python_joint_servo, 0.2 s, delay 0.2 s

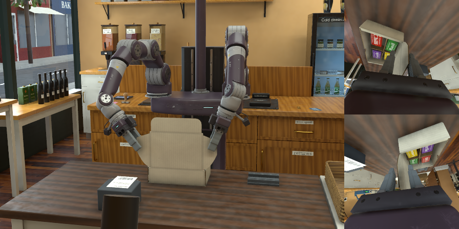R joints 13 41 35 66 -126 -56 47, 535 -144 150, 11 66 -75, -99 15 0, 36. L joints 4 40 17 86 -144 -39 68, 527 137 161, 9 -37 -93, 98 19 2, 36. Torso joints 782. Base. Camera 2122 349 593, -96 -22 -19, -22 98 -1
right.servo_j([0.223, 0.716, 0.607, 1.159, -2.205, -0.973, 0.824])
right.gripper.move(0.036)
left.servo_j([0.070, 0.702, 0.293, 1.500, -2.505, -0.682, 1.180])
left.gripper.move(0.036)
torso.move(0.782)
base.move(0.000, 0.000, 0.000)

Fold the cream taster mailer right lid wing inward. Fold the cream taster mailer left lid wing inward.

right.servo_j([0.212, 0.710, 0.621, 1.167, -2.185, -0.954, 0.806])
left.servo_j([0.068, 0.703, 0.291, 1.498, -2.509, -0.684, 1.187])
